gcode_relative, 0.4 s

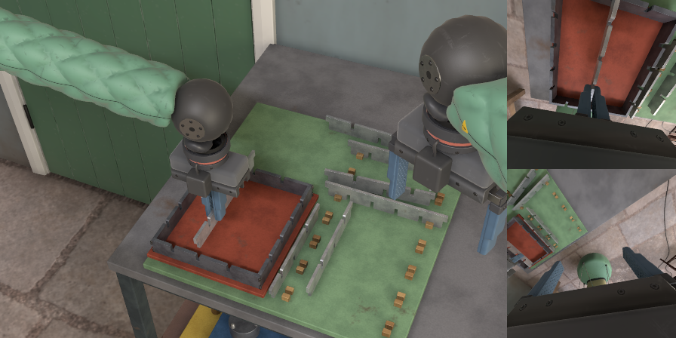R 730 -122 1070, 0 0 -100, 0 -100 0, 110. L 695 247 825, 0 0 -100, 35 -94 0, 5. Camera 212 -398 1708, 47 53 -70, 71 -70 -5

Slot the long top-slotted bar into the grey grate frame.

T1 G91 G1 X0.0 Y0.1 Z0.0
T2 G91 G1 X-1.1 Y-1.0 Z-9.2 A0.0 B0.0 C0.0 S0.0
